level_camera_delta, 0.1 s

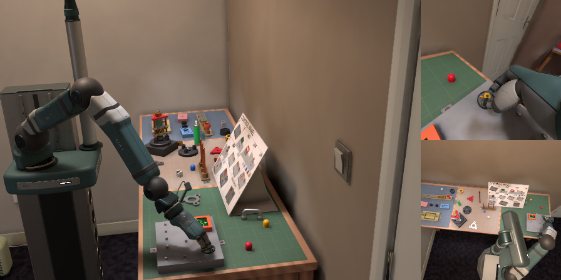R -43 820 1205, 40 89 24, 47 2 -88, 3, tips 16 34 124, 16 58 125, 7 45 62. Base. Camera 867, -1 36 93, 100 4 0

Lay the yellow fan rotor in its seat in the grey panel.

R500502500500500500498t500499500i500501500m500499501
